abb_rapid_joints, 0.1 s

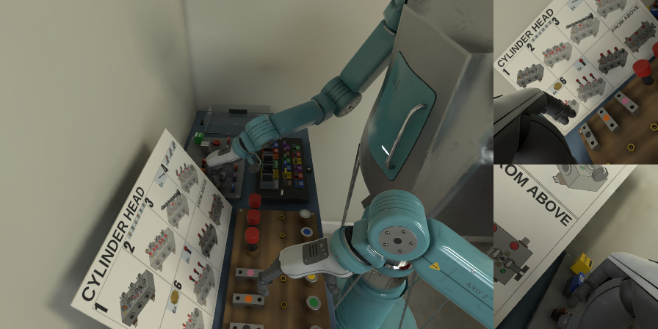R joints 24 10 -43 82 -12 -63 54, 511 -98 28, 10 -1 -100, 99 -10 10, 3, tips 15 33 124, 15 60 126, 6 43 74. L joints -20 28 1 144 15 -82 22, 306 274 147, -3 0 -100, -100 0 3, 96, tips 15 12 123, 21 -106 124, 4 -106 125. Torso joints 417. Base. Camera 374 547 647, 6 -76 -64, -100 -8 0
T_ROB_R: MoveAbsJ [24.2,9.9,-43.1,82.2,-11.5,-63.1,53.6], vmax, fine, tool0;
T_ROB_R: g_MoveTo 3.4;
T_ROB_R: Set_thumb [14.8,33.3,124.2];
T_ROB_R: Set_index [15.5,60.2,125.6];
T_ROB_R: Set_middle [6.4,43.2,74.0];
T_ROB_L: MoveAbsJ [-20.1,28.2,1.3,143.9,15.5,-82.5,21.9], vmax, fine, tool0;
T_ROB_L: g_MoveTo 96.0;
T_ROB_L: Set_thumb [15.1,12.0,123.1];
T_ROB_L: Set_index [21.2,-105.7,124.2];
T_ROB_L: Set_middle [4.1,-106.2,125.3];
Set_torso [416.5];
Set_base [0.0,0.0,0.0];

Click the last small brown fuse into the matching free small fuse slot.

T_ROB_R: MoveAbsJ [24.0,9.7,-43.3,81.1,-12.2,-62.0,54.2], vmax, fine, tool0;
T_ROB_R: g_MoveTo 3.9;
T_ROB_R: Set_thumb [14.9,33.4,124.1];
T_ROB_R: Set_index [15.1,60.2,125.5];
T_ROB_R: Set_middle [6.4,43.1,73.9];
